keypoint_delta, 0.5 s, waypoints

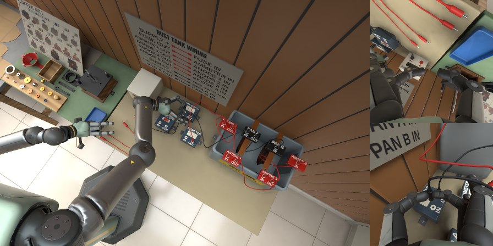R -6 1101 384, 94 34 0, 0 2 -100, 5, tips 0 -14 129, 23 78 145, 0 9 132, -23 78 146. L -443 1077 296, 45 77 45, -89 35 30, 22, tips 0 21 129, 23 -103 129, 0 -19 131, -23 -101 131. Base. Camera 1969, -1 96 27, 100 1 0

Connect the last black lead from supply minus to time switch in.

R496525499502494496502494506t500510494i500500500m500483489r500500500 L500500500504498499496501502t500500500i500500501m500500500r500498498 B500500500
